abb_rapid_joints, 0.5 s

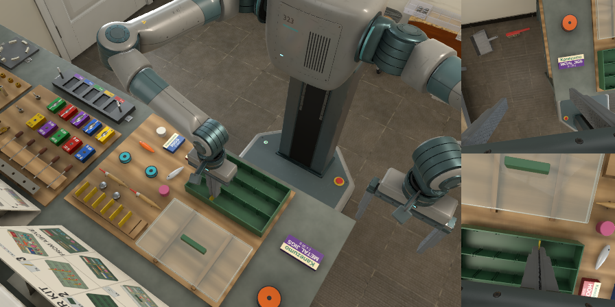R joints 94 19 -104 105 -90 77 -95, 545 -23 53, 0 0 -100, 1 -100 0, 1. L joints 104 70 -83 114 -77 106 -134, 494 422 258, 0 0 -100, 0 -100 0, 128. Torso joints 656. Base. Camera 975 352 1053, -46 -34 -82, -57 82 -1
T_ROB_R: MoveAbsJ [94.0,18.8,-104.2,105.2,-89.9,76.7,-94.8], vmax, fine, tool0;
T_ROB_R: g_MoveTo 0.9;
T_ROB_L: MoveAbsJ [104.2,69.6,-83.3,113.6,-77.2,106.1,-133.9], vmax, fine, tool0;
T_ROB_L: g_MoveTo 128.0;
Set_torso [655.9];
Set_base [0.0,0.0,0.0];

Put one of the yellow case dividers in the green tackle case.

T_ROB_R: MoveAbsJ [93.0,18.7,-104.7,104.9,-91.0,76.1,-94.8], vmax, fine, tool0;
T_ROB_R: g_MoveTo 0.2;
Set_base [0.1,0.1,0.0];
